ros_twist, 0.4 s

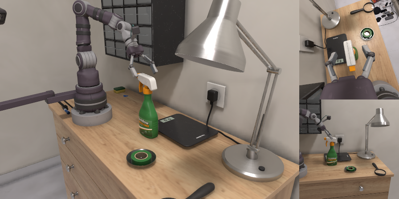R 261 101 952, 65 1 -76, 1 -100 -1, 70. Camera 897 -348 1142, -76 55 -34, 59 80 -2

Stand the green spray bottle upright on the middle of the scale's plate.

twist: {linear: {x: 0.010, y: 0.000, z: -0.029}, angular: {x: 0.00, y: 0.00, z: -0.03}}
gripper: {position: 0.021}
